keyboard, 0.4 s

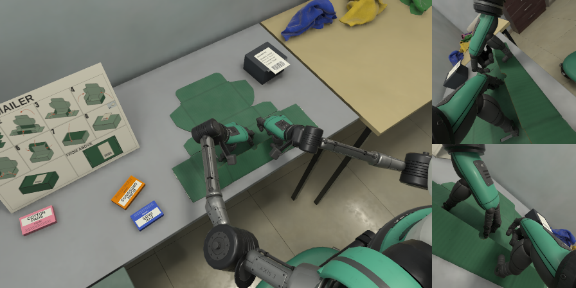R 187 943 604, -11 98 16, -52 -20 83, 31, tips 15 15 107, 16 78 108, 6 44 74, -10 40 66, -21 39 60. L 90 963 567, 2 100 4, -84 4 -54, 96, tips 14 13 123, 21 -106 124, 2 -107 125, -13 -107 122, -28 -104 102. Base. Camera 1777, 2 85 52, 100 -2 0

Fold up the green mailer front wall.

R> d21 r22 s17 x3 thumb 1 1 0 L> f1 x8 thumb 1 0 -1 middle 1 1 1
